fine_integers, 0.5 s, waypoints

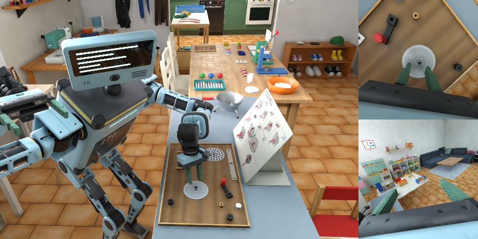R 340 -418 492, 98 -13 -17, -12 -99 9, 110. L 542 1 57, 21 -12 -97, -47 -88 1, 36. Base. Camera 941 -700 823, -48 71 -51, 84 54 -3
34044,-41809,49225,22962,-469,19264,11000,54164,98,5685,29669,-7327,3583,3630,0,0,0

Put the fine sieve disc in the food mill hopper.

34031,-41787,49241,22959,-459,19278,11000,54926,-608,2580,29865,-7122,3337,3630,-23,6,2
